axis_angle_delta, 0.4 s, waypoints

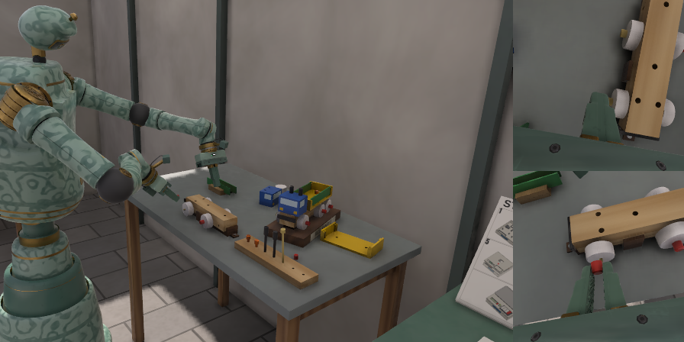R 452 -18 84, 64 30 -71, 42 -91 0, 13. L 614 56 101, 18 -38 -91, -91 -41 0, 0. Base. Camera 376 -1480 658, 23 92 -31, 97 -23 4

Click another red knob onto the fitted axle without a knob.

right position: 0.2 0.0 -1.9; rotation: 0.01 0.71 -0.70 0.2; gripper: 0.0
left position: -0.1 0.0 -1.5
base: 0.0 0.0 0.0
